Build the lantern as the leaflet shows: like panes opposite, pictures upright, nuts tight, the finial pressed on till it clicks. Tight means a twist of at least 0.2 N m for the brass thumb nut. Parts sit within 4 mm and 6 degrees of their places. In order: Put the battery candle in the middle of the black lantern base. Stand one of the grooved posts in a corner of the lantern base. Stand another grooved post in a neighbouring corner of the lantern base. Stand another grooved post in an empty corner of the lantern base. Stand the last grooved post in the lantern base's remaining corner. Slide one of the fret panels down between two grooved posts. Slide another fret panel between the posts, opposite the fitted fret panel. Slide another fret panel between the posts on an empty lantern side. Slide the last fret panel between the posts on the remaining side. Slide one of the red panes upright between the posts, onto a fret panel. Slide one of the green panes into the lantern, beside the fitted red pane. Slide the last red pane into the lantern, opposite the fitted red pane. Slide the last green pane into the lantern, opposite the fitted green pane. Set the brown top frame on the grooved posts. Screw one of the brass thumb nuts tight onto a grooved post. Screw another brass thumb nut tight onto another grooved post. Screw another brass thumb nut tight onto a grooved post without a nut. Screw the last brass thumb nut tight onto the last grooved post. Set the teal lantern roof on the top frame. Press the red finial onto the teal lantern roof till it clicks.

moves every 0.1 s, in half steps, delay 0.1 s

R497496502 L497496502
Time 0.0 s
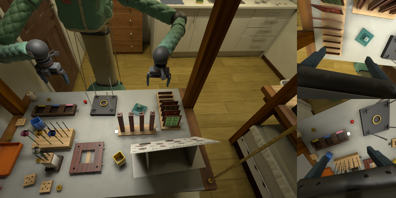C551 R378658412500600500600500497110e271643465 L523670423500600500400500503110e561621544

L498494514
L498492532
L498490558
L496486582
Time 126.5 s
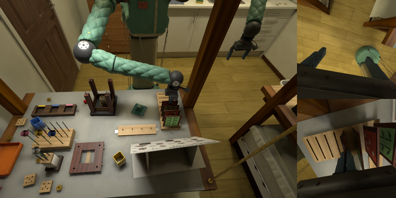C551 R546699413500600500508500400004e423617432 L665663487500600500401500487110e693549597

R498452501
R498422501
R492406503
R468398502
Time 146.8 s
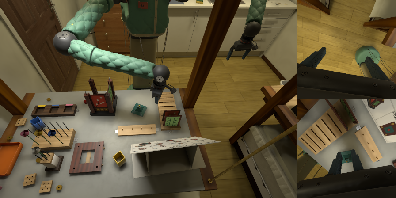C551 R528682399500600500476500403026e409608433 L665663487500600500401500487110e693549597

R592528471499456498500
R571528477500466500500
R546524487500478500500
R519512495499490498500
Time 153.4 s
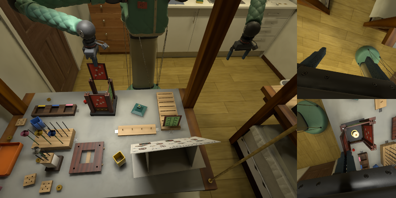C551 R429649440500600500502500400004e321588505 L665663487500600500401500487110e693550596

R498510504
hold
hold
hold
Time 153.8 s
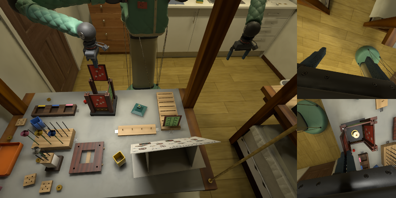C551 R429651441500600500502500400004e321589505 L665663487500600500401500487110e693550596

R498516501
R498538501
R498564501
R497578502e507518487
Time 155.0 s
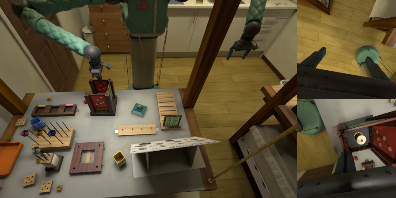C551 R429683441500600500502500400004e323597501 L665663487500600500401500487110e693550596

hold
R498500504500500500516
hold
hold
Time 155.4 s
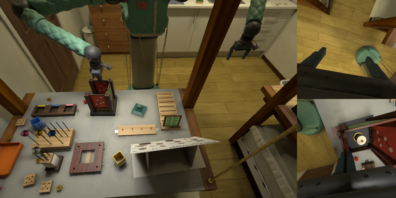C551 R429683441500600500502500400004e323597501 L665663487500600500401500487110e693550596

R498500501
hold
hold
hold
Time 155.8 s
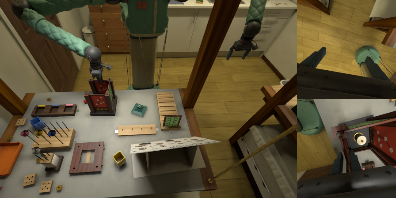C551 R429684441500600500502500400020e323597501 L665663487500600500401500487110e693550596

R497474502500500500506
R498450501
R509424495
R524414489
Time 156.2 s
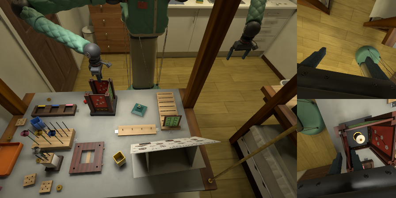C551 R430675440500600500502500400026e323595502 L665663487500600500401500487110e693550596

R551430475e531484437
R579458461500498500500
R595482453
R598494453
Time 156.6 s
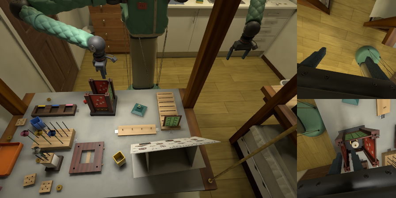C551 R445665433499600500503500400026e332593486 L665663487500600500401500487110e693551597

R596502454
R595506455499498498500
R590512456
R594516454e591518412
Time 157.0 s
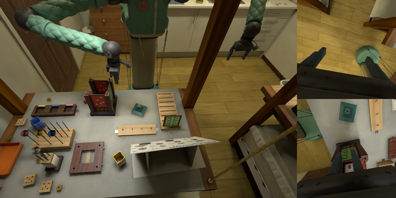C551 R466666423500600500504500400026e348597466 L665663487500600500401500487110e693550597

R594520454e595516417
R595522453e594514423
R594526454500498500500
R592522455
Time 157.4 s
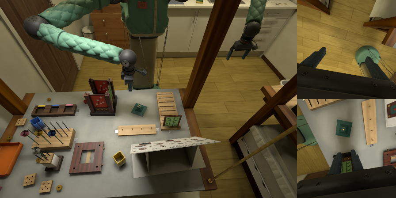C551 R486671413499600500504500400026e367600451 L665663487500600500401500487110e693550596

R595522455499498498500
R592520455
R589520455
R590522456499498498500
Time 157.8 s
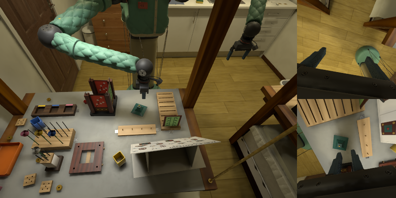C551 R506676403499600500505500400026e387604440 L665663487500600500401500487110e693549597

R594522454
R594522454e608516463
R591520454
R592520452
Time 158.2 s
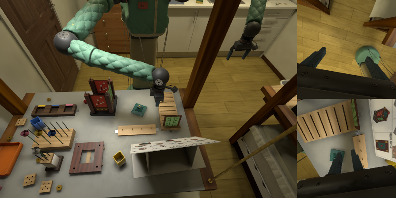C551 R527682393500600501506501400026e408607433 L665663487500600500401500487110e693549597

R592524455499498498500
R586524457
R564524467
R542522479
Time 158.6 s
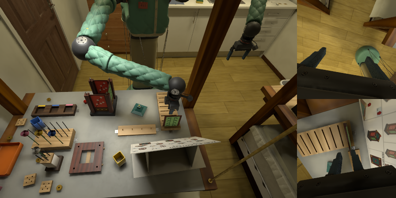C551 R545687384500600501507501400026e428611430 L665663487500600500401500487110e693549597

R518514491497500500500
hold
hold
hold
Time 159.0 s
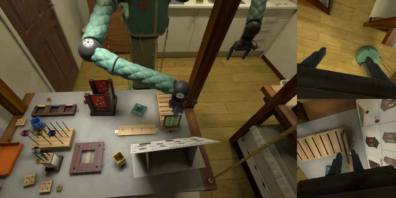C551 R548689383500600500507500400026e431612429 L665663487500600500401500487110e693549597

R498516501
R500538500
R498548501
R497540500
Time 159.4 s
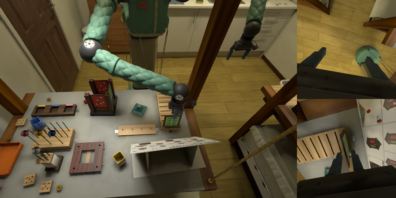C551 R548696383500600500507500400026e432615430 L665663487500600500401500487110e693549597

R497524502
hold
R497496502
hold
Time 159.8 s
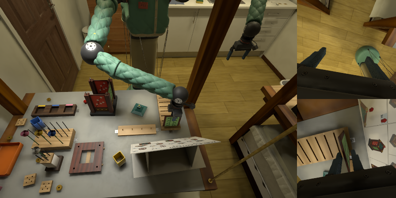C551 R548700383500600500507500400026e432617430 L665663487500600500401500487110e693549597

hold
hold
R498498501500498500474
hold
R497496502500500500500
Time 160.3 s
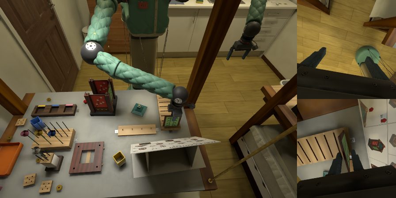C551 R548700383500600500508500400026e433617430 L665663487500600500401500487110e693549597

hold
hold
hold
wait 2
R498476501
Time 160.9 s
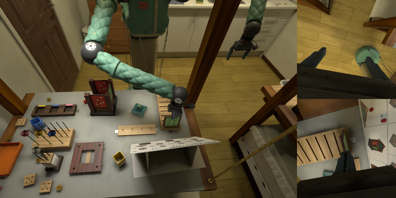C551 R548700383500600500508500400004e433617430 L665663487500600500401500487110e693549597

R498452501
R497424502
R491406505500502500500
R470398511500510500500
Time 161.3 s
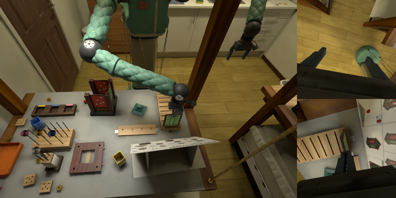C551 R548689383500600500507500400004e430610429 L665663487500600500401500487110e693549597

R444406519500518500500
R421424527502526499500
R410434531502532499500
R404446533501534502500
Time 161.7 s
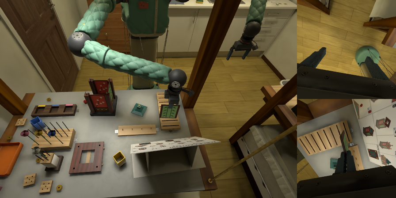C551 R536671387500600500493500400004e413603431 L665663487500600500401500487110e693549597

R401446533501534502500
R401450533503534500500e417476525
R399452534502534499500
R399452534500534500500
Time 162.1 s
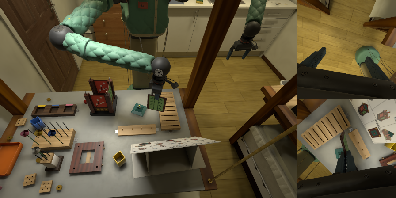C551 R515660393500600500468500405004e393597437 L665663487500600500401500487110e693549597

R401452536501534502500
R399450534501534502500
R401450533500534500500
R399450534500536500500
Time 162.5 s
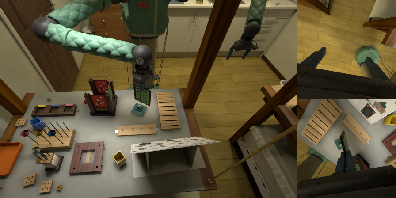C551 R495650400500600499446499416004e373593446 L665663487500600500401500487110e693549597

R401452533503534500500e425476550
R398452532503536500500
R399454534500534500500
R398462535500536500500
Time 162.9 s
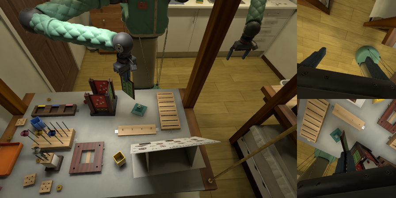C551 R474640406500600500427500432004e355588459 L665663487500600500401500487110e693550597

R393474536501536502500
R389484537503538500500
R391492536500536500500e434496578
R392498535500536500500e437496581
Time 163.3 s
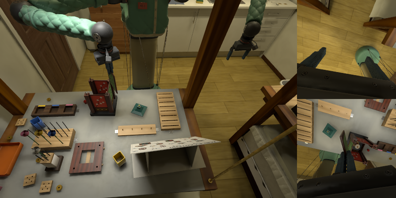C551 R452636413500600500411500454004e338587477 L665663487500600500401500487110e693550597

R393498536500538500500e439494584
R392502537500538500500
R395506535500536500500
R401522533500534500500
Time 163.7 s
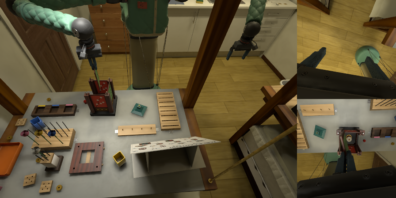C551 R429636420500600499402500479004e325586496 L665663487500600500401500487110e693550597

R413538528500530500500
R444546519501518502500
R475544510501508502500
R494530502
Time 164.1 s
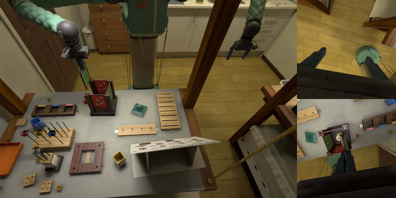C551 R414644425500600500400500497004e319588508 L665662487500600500401500487110e693550596

R498510501
hold
hold
hold
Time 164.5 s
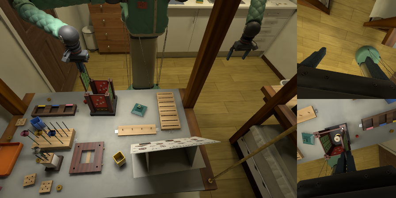C551 R414647424500600500400500498004e319589508 L665663487500600500401500487110e693550596

hold
R498504501
R500508500
R501510502
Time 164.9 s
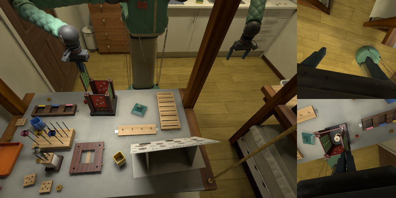C551 R414648425500600500400500498004e319589508 L665663487500600500401500487110e693550596

R501510502
R498510501
R497508502
R497504502
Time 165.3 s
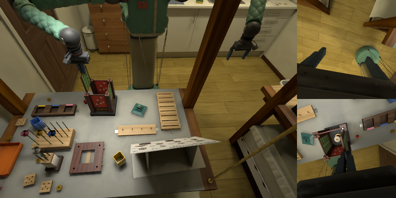C551 R414650424500600500400500497004e319589508 L665663487500600500401500487110e693550596

hold
hold
R500498503
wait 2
R498516501
